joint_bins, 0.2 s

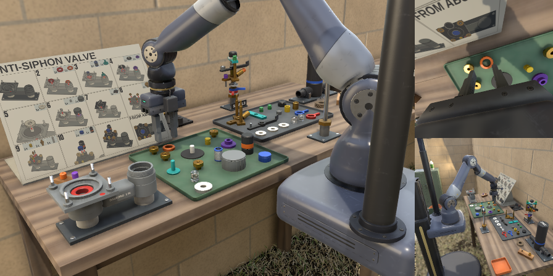R joints -24 45 78 0 56 24, 524 204 51, 1 0 -100, 0 -100 0, 39. Torso joints 502. Base. Camera -346 723 443, 74 -56 -37, -62 -79 -4

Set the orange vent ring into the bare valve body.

132 130 127 129 127 124 91 128 128 128 128
